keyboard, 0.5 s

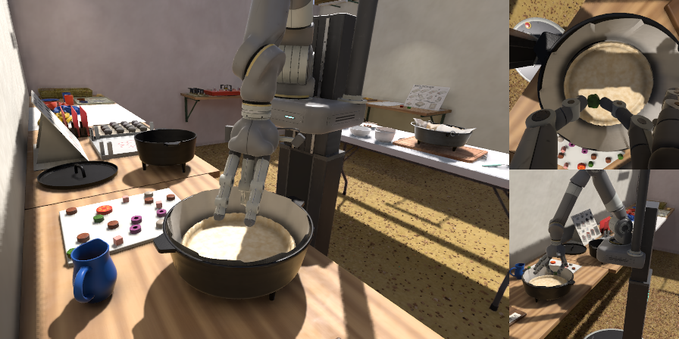R 6 280 577, -1 100 -2, -27 -2 -96, 21, tips 0 -24 175, 30 121 161, 0 20 178, -30 117 163. Base. Camera 439, 2 35 94, 100 -5 0

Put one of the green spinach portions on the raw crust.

> d15 f7 s7 x3
